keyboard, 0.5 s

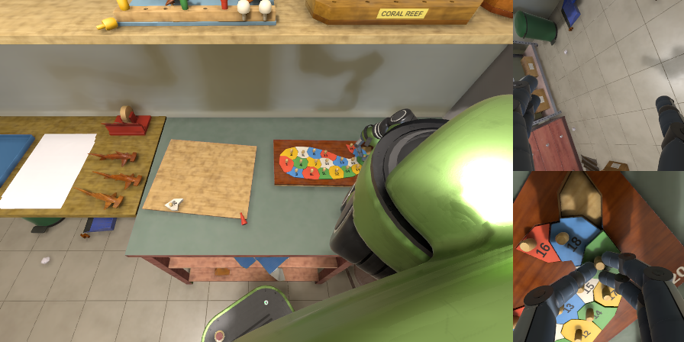R 452 769 595, 7 100 -2, 71 -7 -70, 3, tips 0 -11 146, 12 12 147, -12 7 146. L -530 816 -216, -43 80 43, 68 60 -42, 126, tips 0 75 145, 12 -74 147, -12 -74 147. Base. Head -32 56. Camera 819, 0 83 56, 100 0 0

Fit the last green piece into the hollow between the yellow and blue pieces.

R> f8 i1 j3 x3
